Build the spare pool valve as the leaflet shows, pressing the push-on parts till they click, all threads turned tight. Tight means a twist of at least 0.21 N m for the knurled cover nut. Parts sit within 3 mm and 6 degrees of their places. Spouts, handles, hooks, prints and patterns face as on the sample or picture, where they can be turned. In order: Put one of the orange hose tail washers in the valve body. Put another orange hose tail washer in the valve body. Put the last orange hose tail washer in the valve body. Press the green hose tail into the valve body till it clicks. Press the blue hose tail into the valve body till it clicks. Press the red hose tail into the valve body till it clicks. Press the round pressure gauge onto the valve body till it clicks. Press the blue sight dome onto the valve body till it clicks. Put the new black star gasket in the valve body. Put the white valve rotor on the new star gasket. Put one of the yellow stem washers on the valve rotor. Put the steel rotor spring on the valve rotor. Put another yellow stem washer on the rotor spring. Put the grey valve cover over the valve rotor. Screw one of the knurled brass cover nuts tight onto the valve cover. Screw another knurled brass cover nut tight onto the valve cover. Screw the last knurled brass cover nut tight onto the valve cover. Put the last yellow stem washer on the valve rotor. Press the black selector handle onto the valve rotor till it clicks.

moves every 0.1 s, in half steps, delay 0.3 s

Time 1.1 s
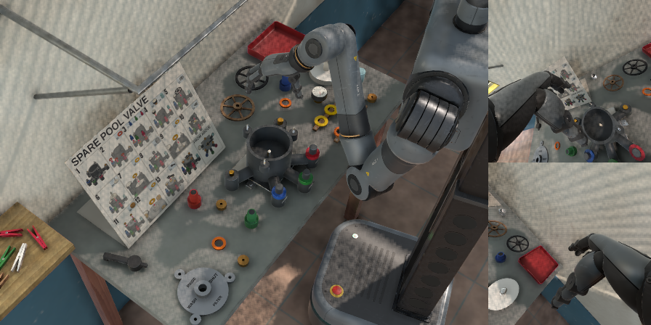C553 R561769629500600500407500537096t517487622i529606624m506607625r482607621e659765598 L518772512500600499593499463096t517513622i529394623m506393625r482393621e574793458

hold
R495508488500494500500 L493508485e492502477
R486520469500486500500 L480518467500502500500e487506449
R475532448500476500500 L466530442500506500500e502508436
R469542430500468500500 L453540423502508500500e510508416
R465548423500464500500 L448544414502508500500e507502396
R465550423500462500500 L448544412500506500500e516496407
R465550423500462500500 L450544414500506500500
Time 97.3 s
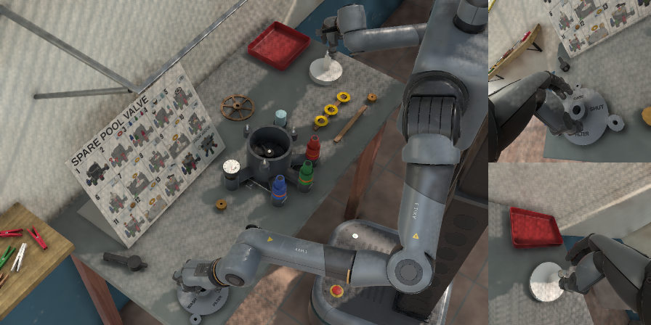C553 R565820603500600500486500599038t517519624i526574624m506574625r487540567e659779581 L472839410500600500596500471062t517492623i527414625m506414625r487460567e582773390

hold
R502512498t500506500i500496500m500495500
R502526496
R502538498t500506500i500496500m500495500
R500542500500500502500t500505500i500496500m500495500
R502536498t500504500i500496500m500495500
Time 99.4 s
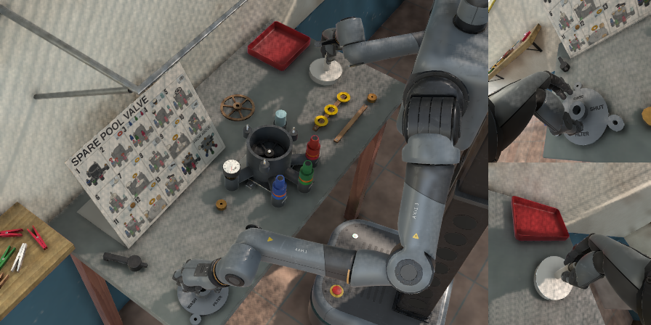C553 R565831603500600500486500599012t517533624i525562624m506561625r487540562e660781579 L472839410500600500596500471062t517492623i527414625m506414625r487460567e582773390

R465444429500472500500t501516494i499493498m500491496e477504512
R456444415500466500500t501518494i499492498m500490496r500501498e465508510
R454448413500464500500r500501499e457512509
R454450413498464500500r500501499e449514509
R454452413498464500500t502517494r500501499e443516506
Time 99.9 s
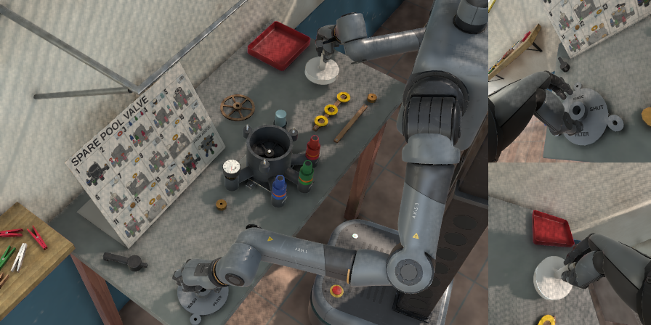C553 R558818589500600500467500595011t517534623i525562624m506561625r487541558e655781582 L472839410500600500596500471062t517492623i527414625m506414625r487460567e582773390

R454454413498464500500e436514502
R454456411498464500500e430514497
R454456409500464500500e426514495
R454458411500464500500e422512491
R452460411498464500500e419508486
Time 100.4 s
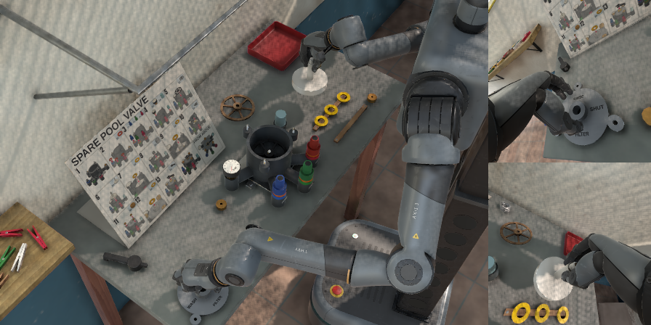C553 R547807567500600500440500580011t517534623i525562625m506561625r486542556e643784583 L472838410500600500596500471062t517492623i527414625m506414625r487460567e582773390

R452462409498464500500
R452466407498462500500
R452470407498462502500
R452476407498462502500
R452484407498462502500e428488475
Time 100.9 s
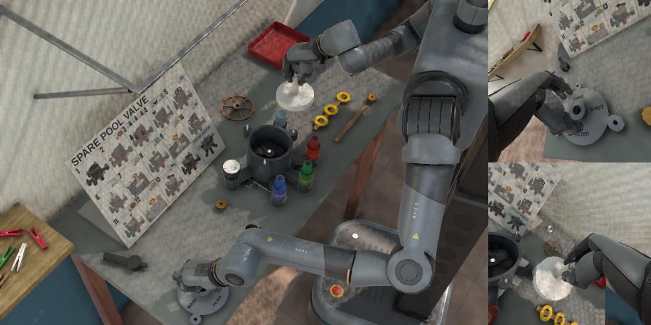C553 R532795540501600500415500552011t517534623i525562625m506561625r486542556e616787578 L472839410500600500596500471062t517492623i527414625m506414625r487460567e582773390

R452498409498462500500
R454514415500464500500m500489495
R466536438498474502500
R483550463498486502500
R495536488
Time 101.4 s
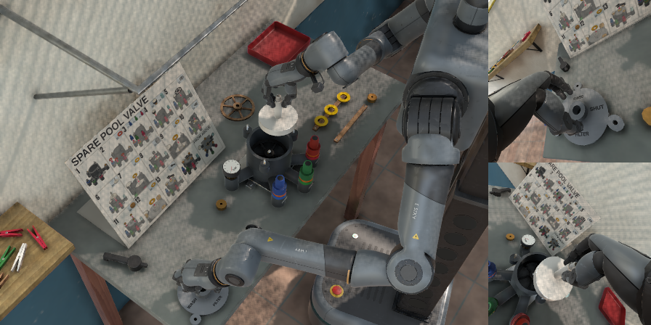C553 R520793517501600500402501522011t517534623i525562625m506561625r486542556e600785572 L472839410500600500596500471062t517492623i527414625m506414625r487460567e582773390

hold
R500502502498500500500
hold
hold
R502502500502500504500
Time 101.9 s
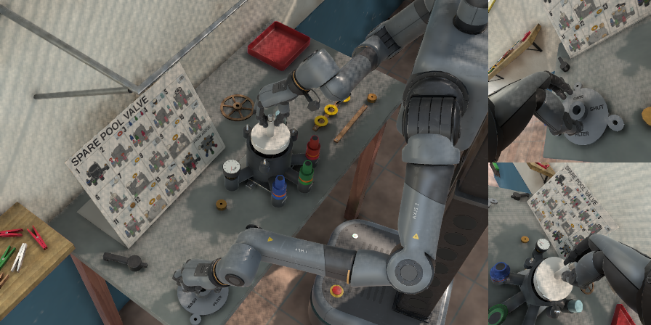C553 R516800510500600500401500512011t517534623i525562625m506561625r486542556e598785570 L472839410500600500596500471062t517492623i527414625m506414625r487460567e582773390

R504508500504500506500
R504514500504500504500
R502518500
R500518502
R500516502
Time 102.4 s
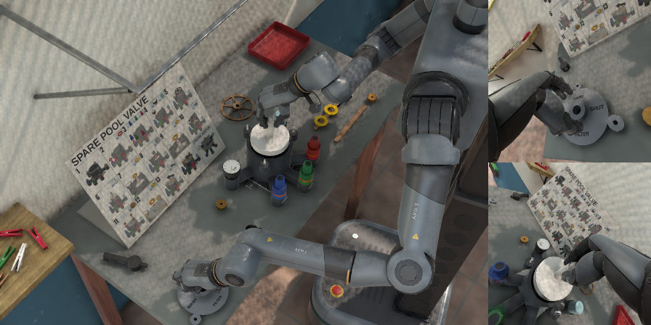C553 R517802510497600502401497512011t517534623i525562625m506561625r486542556e599785570 L472839410500600500596500471062t517492623i527414625m506414625r487460567e582773390

R500518500
R502522500
R502526500e506500506
R500524500
R500518500
